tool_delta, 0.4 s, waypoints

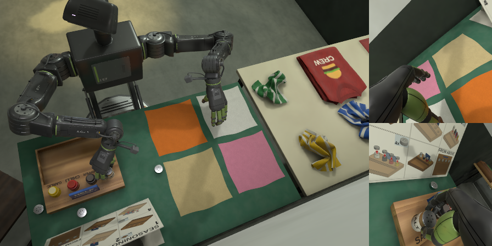R -194 1130 318, -1 100 0, -47 0 -88, 30, tips 15 24 124, 24 69 125, 6 69 124, -10 43 56, -22 42 51. L 221 1011 555, 0 100 0, -38 0 93, 96, tips 15 12 123, 21 -106 124, 4 -106 125, -13 -107 122, -28 -104 102. Base. Camera 1216, 10 89 44, 99 -11 0

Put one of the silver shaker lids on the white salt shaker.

R500500502499501499485t503530490i498485496m500485495r500500500l501499500 L500500500500500500500 B500500500
